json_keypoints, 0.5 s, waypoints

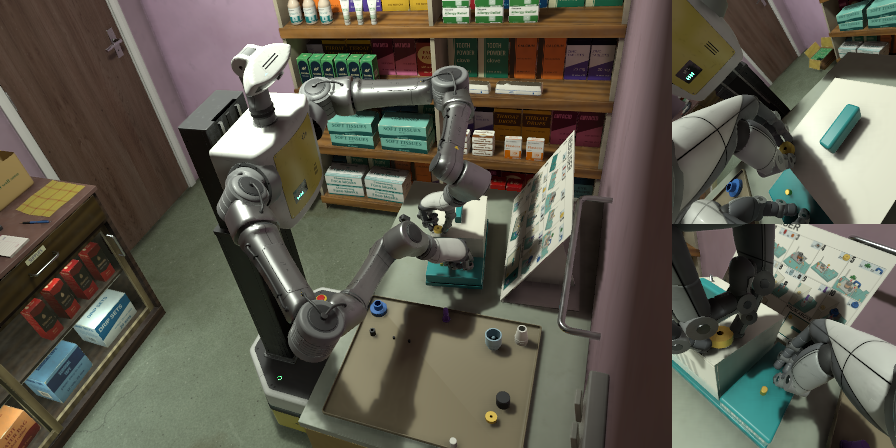R 550 -33 62, -2 30 -95, 93 36 10, 5, tips 17 40 134, 25 61 135, 7 61 135, -11 44 72. L 492 34 127, -1 -1 -100, 97 -25 0, 18, tips 16 -34 134, 25 -66 134, 7 -68 134, -11 -44 62. Base. Camera 831 -1061 1168, -39 65 -65, 91 37 -18
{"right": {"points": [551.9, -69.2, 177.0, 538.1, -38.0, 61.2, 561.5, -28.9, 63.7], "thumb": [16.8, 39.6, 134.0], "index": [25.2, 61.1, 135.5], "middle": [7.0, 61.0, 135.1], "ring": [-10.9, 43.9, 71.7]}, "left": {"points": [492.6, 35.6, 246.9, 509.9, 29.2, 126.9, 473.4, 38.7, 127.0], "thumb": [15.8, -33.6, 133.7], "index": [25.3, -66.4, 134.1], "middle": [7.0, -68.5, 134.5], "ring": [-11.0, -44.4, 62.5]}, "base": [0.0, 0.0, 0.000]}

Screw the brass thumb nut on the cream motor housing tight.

{"right": {"points": [552.5, -69.6, 162.4, 532.5, -40.0, 46.6, 563.4, -28.1, 49.1], "thumb": [16.3, 39.5, 134.8], "index": [25.2, 61.3, 135.5], "middle": [7.6, 76.6, 142.3], "ring": [-10.9, 43.9, 71.8]}, "left": {"points": [491.1, 34.2, 246.8, 509.8, 40.1, 126.7, 471.3, 27.3, 126.9], "thumb": [15.7, -33.6, 132.9], "index": [25.4, -68.9, 134.3], "middle": [7.0, -70.4, 134.6], "ring": [-11.0, -43.4, 63.9]}, "base": [0.0, 0.0, -0.001]}
